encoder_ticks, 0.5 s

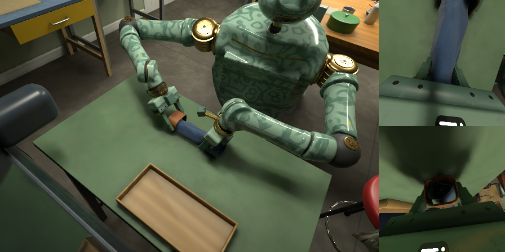R joints 74 81 -64 133 -94 64 129, 418 -208 869, 13 63 -77, -98 20 0, 65. L joints 98 13 -84 103 -119 90 -39, 445 -77 858, -6 -35 -93, -98 20 -1, 47. Torso joints 188. Base. Camera 920 29 1505, -61 -23 -76, -42 90 7
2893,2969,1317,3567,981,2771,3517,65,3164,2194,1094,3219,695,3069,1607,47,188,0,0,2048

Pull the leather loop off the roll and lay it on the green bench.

2940,2903,1271,3572,924,2765,3605,60,3158,2203,1104,3226,700,3062,1607,45,188,0,0,2048
